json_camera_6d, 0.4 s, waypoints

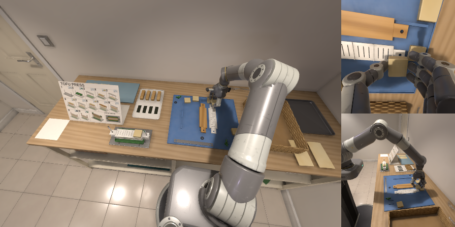R 344 -95 1026, 1 51 86, 5 -86 51, 45, tips 0 -35 176, 30 32 177, 0 33 178, -30 33 177. Base. Head 10 55. Camera 873, 0 -57 -82
{"arm": {"position": [0.344, -0.095, 1.026], "rotation": [-0.999, -0.040, 0.030, 0.049, -0.861, 0.506], "gripper": 0.045, "thumb": [0.000, -0.035, 0.176], "index": [0.030, 0.032, 0.177], "middle": [0.000, 0.033, 0.178], "ring": [-0.030, 0.033, 0.177]}, "base": [0.000, 0.000, 0.000], "head": [0.173, 0.958]}

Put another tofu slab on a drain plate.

{"arm": {"position": [0.209, -0.071, 0.983], "rotation": [-0.998, -0.048, 0.036, 0.060, -0.856, 0.513], "gripper": 0.030, "thumb": [0.000, -0.032, 0.175], "index": [0.030, 0.032, 0.177], "middle": [0.000, 0.030, 0.177], "ring": [-0.030, 0.032, 0.178]}, "base": [0.000, 0.000, 0.000], "head": [0.173, 0.958]}
